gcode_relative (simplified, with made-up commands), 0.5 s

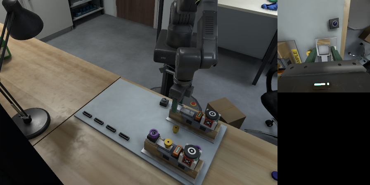R 572 37 836, 0 0 -100, -93 36 0, 49. Base. Camera 1187 1 1425, -73 -15 -66, -22 98 2

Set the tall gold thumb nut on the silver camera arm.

G91 G1 X9.6 Y1.1 Z18.2 A0.0 B0.1 C5.5 S49.5
